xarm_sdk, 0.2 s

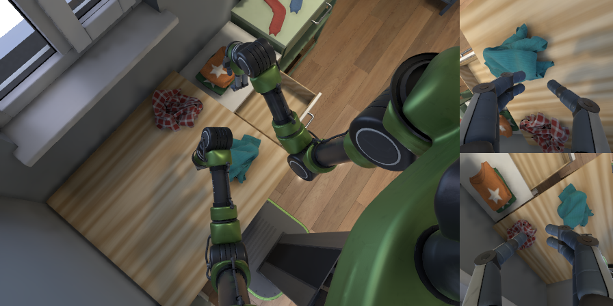R 485 -309 1102, 9 1 -100, -89 45 -8, 30, tips 0 -24 146, 12 23 146, -12 24 146. L 395 -88 903, -11 -21 -97, 43 87 -24, 35, tips 0 27 146, 12 -25 147, -12 -26 147. Base. Camera 210 106 1918, 15 -24 -96, -79 -61 3
right.set_servo_cartesian([484.9, -309.0, 1102.3, -175.5, 2.7, -116.4])
right.set_gripper_position(205)
right.move_thumb(0.0, -24.3, 145.6)
right.move_index(11.5, 22.9, 146.4)
right.move_middle(-11.5, 23.6, 146.5)
left.set_servo_cartesian([394.6, -88.2, 902.6, -166.2, 0.0, 154.0])
left.set_gripper_position(236)
left.move_thumb(0.0, 26.5, 145.8)
left.move_index(11.5, -25.2, 146.8)
left.move_middle(-11.5, -25.9, 146.8)
base.move(0.0, 0.0, 0.0)

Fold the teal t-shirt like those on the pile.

right.set_gripper_position(206)
right.move_thumb(0.0, -24.9, 145.1)
right.move_index(11.5, 23.5, 146.2)
right.move_middle(-11.5, 23.2, 146.4)
left.set_servo_cartesian([395.3, -85.8, 897.0, -167.3, -0.2, 155.0])
left.set_gripper_position(178)
left.move_thumb(0.0, 19.5, 143.8)
left.move_index(11.5, -20.2, 145.8)
left.move_middle(-11.5, -20.9, 145.8)
base.move(-0.1, 0.0, 0.0)
